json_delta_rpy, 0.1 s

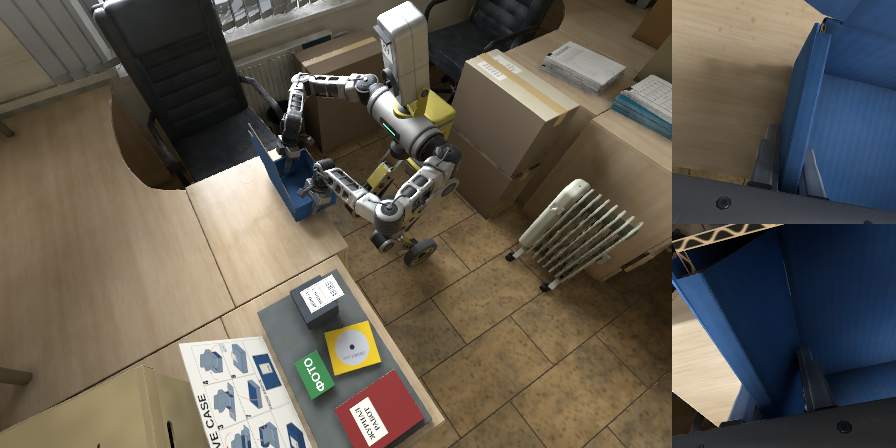R 455 -221 786, 34 0 -94, 2 100 1, 26. L 462 21 772, 33 -1 -94, -2 -100 0, 9. Base. Camera 715 689 1806, -25 -47 -85, -86 52 -4

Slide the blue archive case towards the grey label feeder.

{"right": {"position": {"x": 0.2, "y": 0.3, "z": 0.3}, "rotation": {"roll": 0.0, "pitch": -0.1, "yaw": 0.0}, "grip": 0.05}, "left": {"grip": 0.06}}
